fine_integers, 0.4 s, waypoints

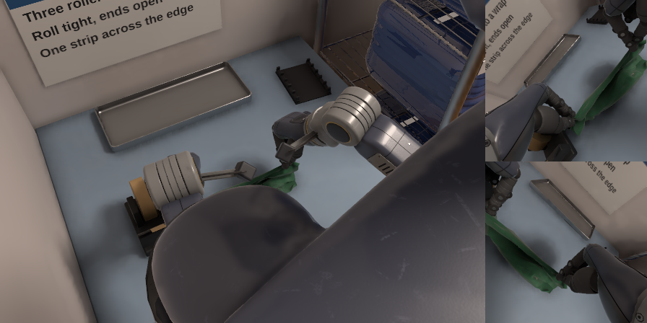R 437 -51 915, 0 0 -100, 99 15 0, 0, tips 14 50 122, 24 46 124, 4 51 127, -10 43 56, -22 42 51. L 443 145 915, 0 0 -100, -95 30 0, 0, tips 15 -37 126, 24 -48 125, 8 -49 127, -10 -43 56, -22 -42 51. Base. Camera -54 265 1643, 57 -25 -78, -44 -90 -3
43658,-5111,91473,-20407,-23839,52,0,1437,5021,12245,2434,4557,12415,360,5134,12665,-1007,4337,5561,-2198,4183,5068,44331,14506,91485,-18558,25333,83,0,1500,-3691,12641,2402,-4834,12502,752,-4918,12679,-1012,-4285,5580,-2179,-4162,5097,0,0,0

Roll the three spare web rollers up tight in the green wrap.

44058,-5015,92538,-19147,-23206,2332,0,1721,6590,11503,2073,3786,12110,555,4004,11953,-1022,4364,5546,-2160,4182,5063,44234,14317,91029,-18412,25448,93,0,1794,-6770,11443,2073,-3949,12138,450,-3584,11932,-1024,-4310,5541,-2140,-4160,5102,-15,-11,0
